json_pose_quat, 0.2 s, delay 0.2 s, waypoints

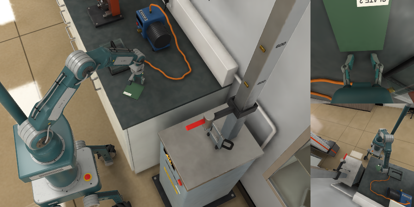R 553 257 10, 0 -1 -100, -74 67 0, 40. Base. Camera 334 -702 1439, 16 48 -86, 95 -32 0
{"arm": {"position": [0.553, 0.257, 0.010], "rotation": [0.003, 0.404, -0.915, 0.002], "gripper": 0.040}, "base": [0.000, 0.000, 0.000]}

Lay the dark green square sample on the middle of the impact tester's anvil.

{"arm": {"position": [0.542, 0.235, 0.010], "rotation": [0.001, 0.339, -0.941, 0.004]}}
